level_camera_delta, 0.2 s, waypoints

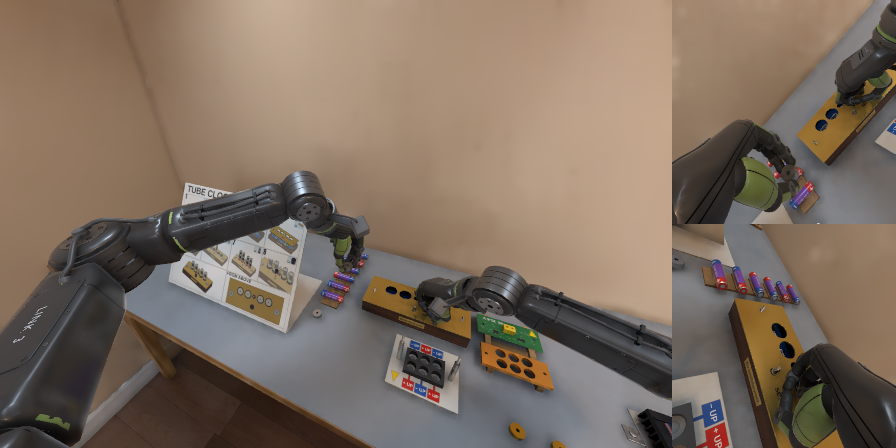R 223 498 392, -2 100 3, -33 -4 94, 0, tips 18 41 101, 20 55 102, 7 44 66, -10 40 59, -21 41 54. L 26 362 425, -1 100 -2, -65 -2 -76, 14, tips 15 -31 125, 24 -60 126, 6 -59 126, -10 -42 57, -22 -41 52. Base. Camera 1328, 0 52 86, 100 0 0

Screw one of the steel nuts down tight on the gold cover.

R501523493496500499500t500495504i499503505m500500500r500500499l500500499 L534535517500500500486t501491498i499505499m500504499r500500500l501501501
